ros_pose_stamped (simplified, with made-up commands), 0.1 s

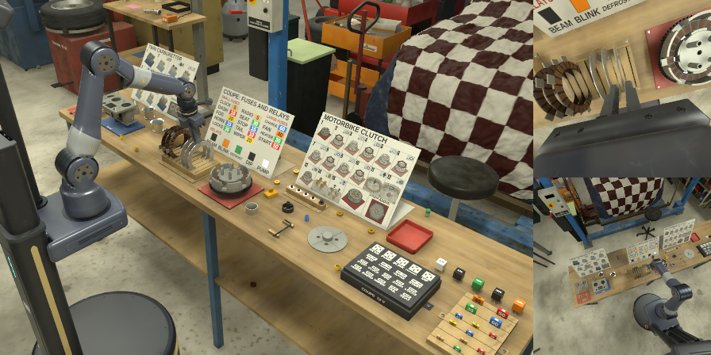R 528 -43 162, 17 0 -98, -1 -100 0, 15. Base. Camera -509 -1438 1099, 60 59 -55, 70 -72 0
pose: {position: {x: 0.5281, y: -0.0433, z: 0.1615}, orientation: {x: 0.996, y: -0.003, z: 0.087, w: 0.001}}
gripper: {position: 0.0146}
base: {forward: 0.0000, left: 0.0000, turn_left: 0.000}

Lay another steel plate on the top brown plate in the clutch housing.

pose: {position: {x: 0.5285, y: -0.0437, z: 0.1588}, orientation: {x: 0.996, y: -0.003, z: 0.087, w: 0.001}}
